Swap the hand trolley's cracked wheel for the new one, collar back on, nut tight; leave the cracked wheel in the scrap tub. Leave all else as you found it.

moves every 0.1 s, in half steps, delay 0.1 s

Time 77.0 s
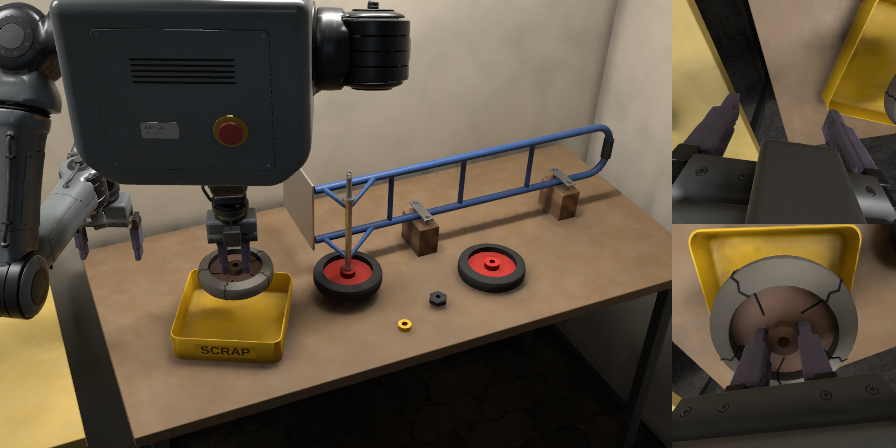C536 R448778594501600500600499509032e507667617 L391761585500600500600500499094e381704496

R496538498
R501518502
hold
hold
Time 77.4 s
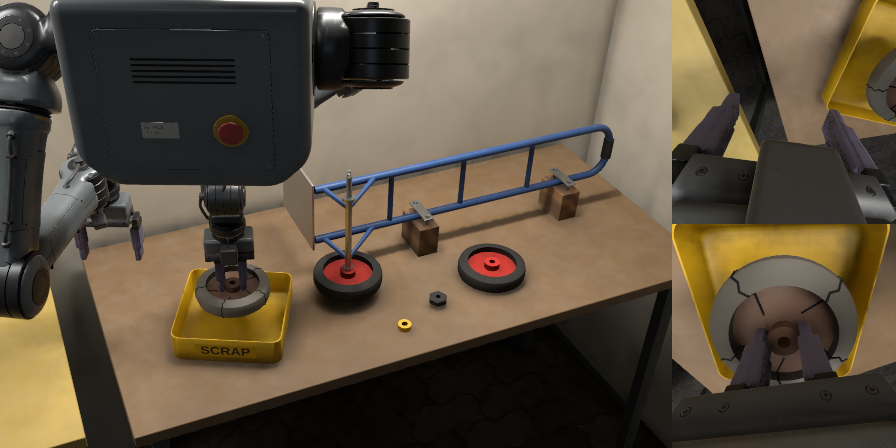C536 R447786593500600500600500509032e504674614 L391761585500600500600500499094e381704495

hold
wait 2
R500516500
R500536500
R499556498
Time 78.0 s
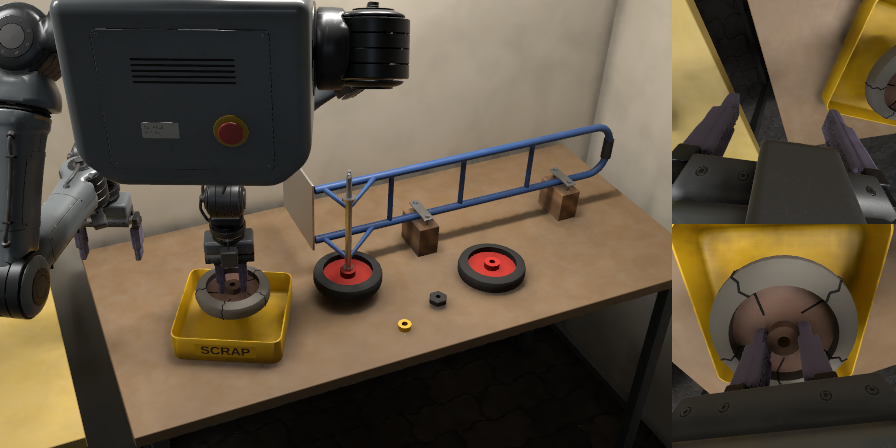C536 R447788593500600500600500509032e504674613 L391761585500600500600500499094e381704495

R498566501e498548469
R500558500e502546468
R502544499e504534475
R500528500e505524481
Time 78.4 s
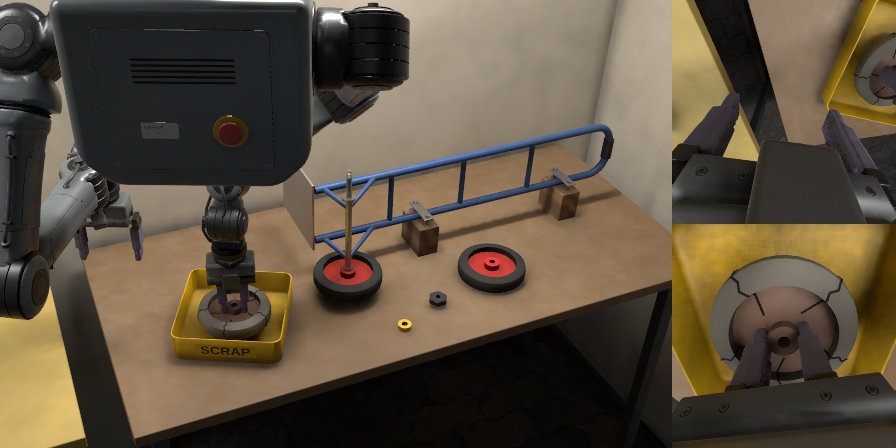C536 R447802593500600500600500509032e503684607 L391761585500600500600500499094e381704495

R500516500500500500526e506518487
R500508500
hold
hold
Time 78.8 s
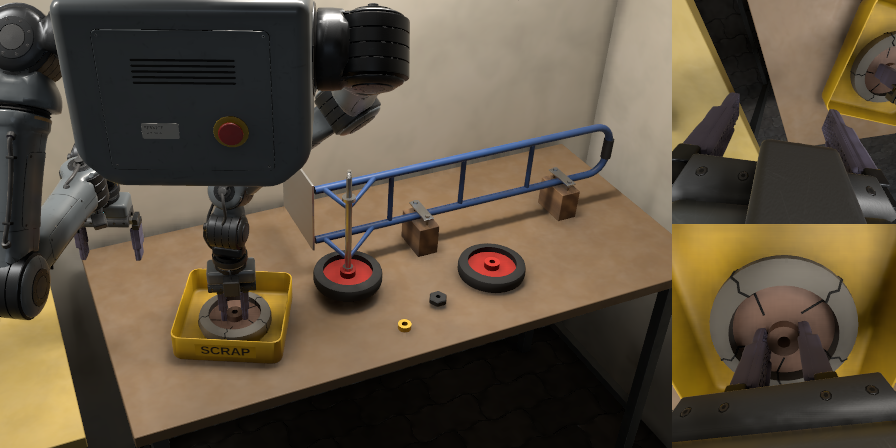C536 R447805593500600500600500509032e503688604 L391761585500600500600500499094e381704495

hold
R500502500
hold
hold
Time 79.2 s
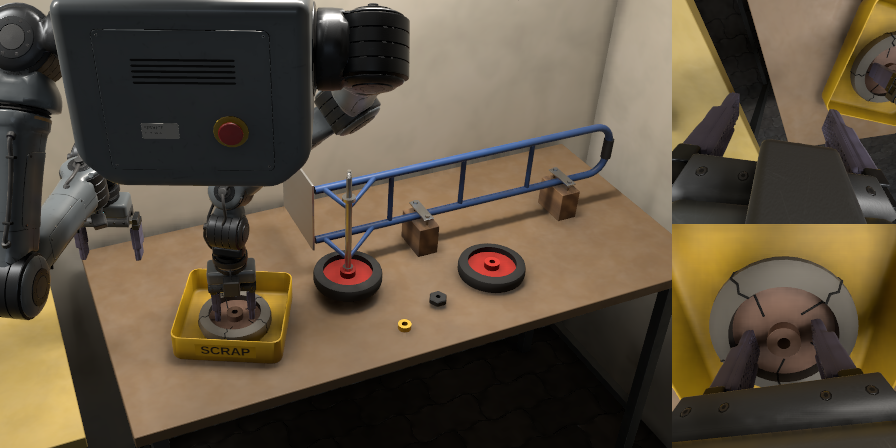C536 R447805593500600500600500509058e503688604 L391761585500600500600500499094e381704495

hold
R500482500
R500460500
R505438501
R516422500
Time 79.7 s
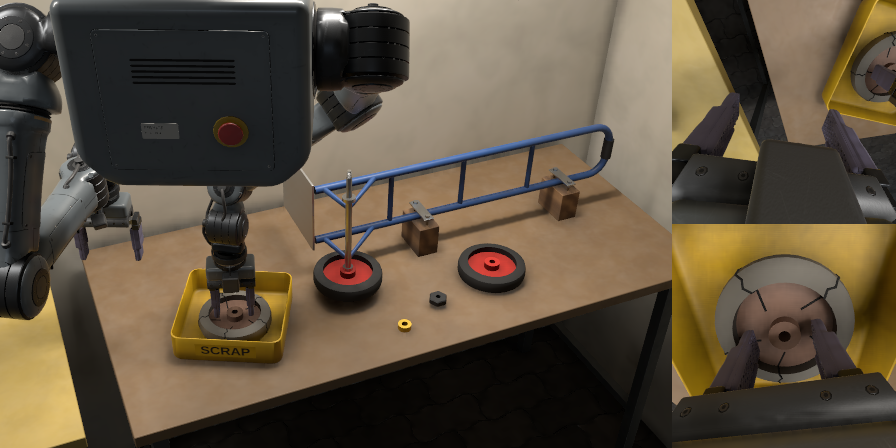C536 R446803593500600500600500509058e505686606 L391761585500600500600500499094e381704495

R546424496
R577436492
R597452487
R605464484e598460505
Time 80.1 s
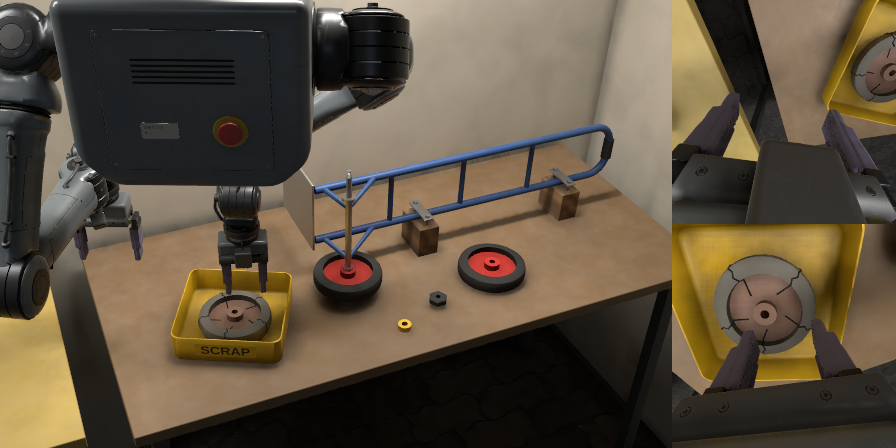C536 R456785592500600501600500509058e518678611 L391761585500600500600500499094e381704495

R606476483e600460496
R606482483e603464485
R609488484e616476464
R608490487e623478448
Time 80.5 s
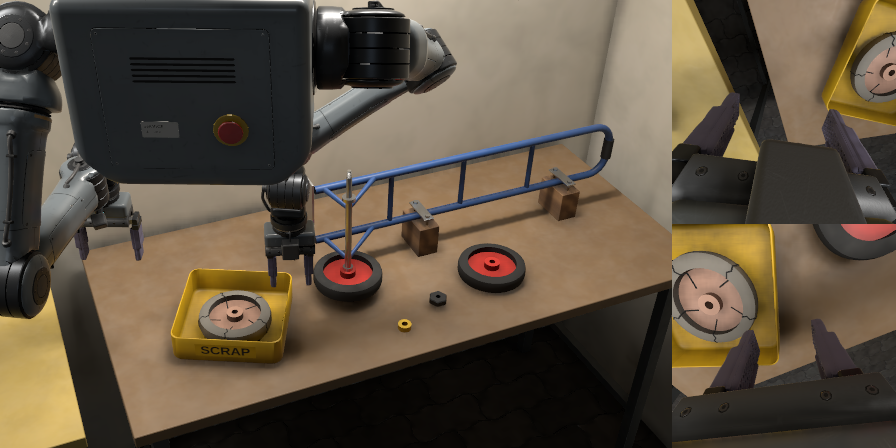C536 R479779588500600500600500509058e540670610 L391761585500600500600500499094e381704495

R608494494e621478433
R608498506e613472424
R607500520e597462428
R603500532e583464428
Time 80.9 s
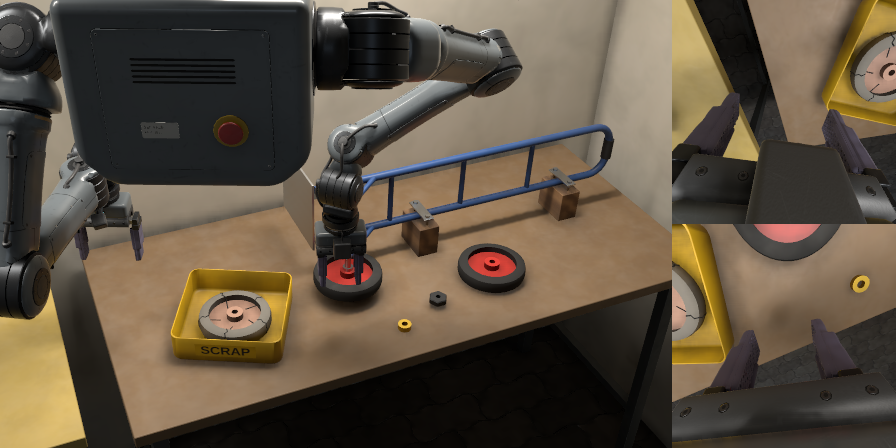C536 R504777587500600500600500509058e566664596 L391761585500600500600500499094e381704495

R599500546e564466436
R598502551
R593504559
R591506563
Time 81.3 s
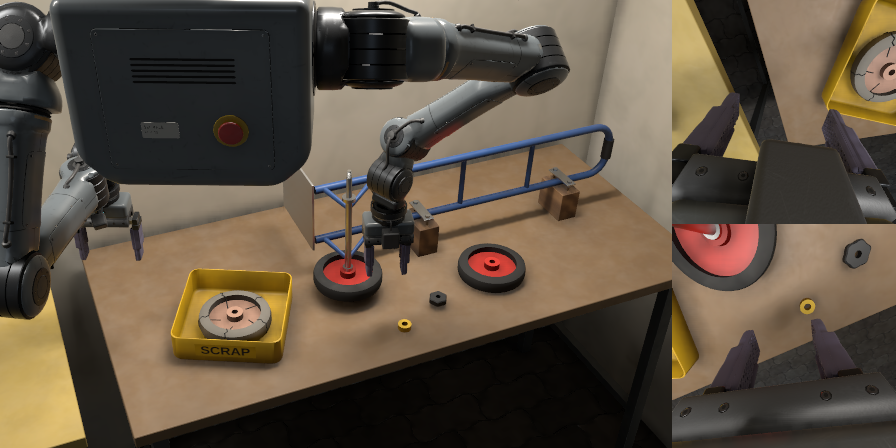C536 R524777595500600500600500509058e580657582 L391761585500600500600500499094e381704495

R589506564
R589508564
R589510564
R588514562e496494509
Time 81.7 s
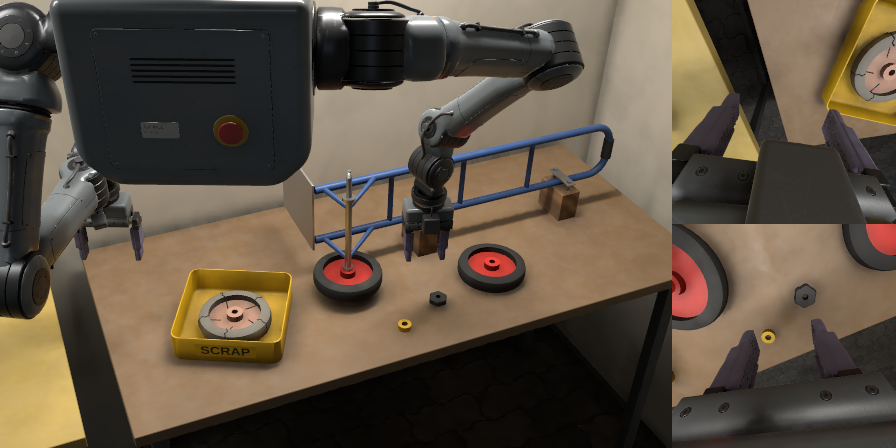C536 R547779611500600500600500509058e584653579 L391761585500600500600500499094e381704495

R588516562e490500518
R588520562500500500500e484510524
R588528557e477520528
R585536557
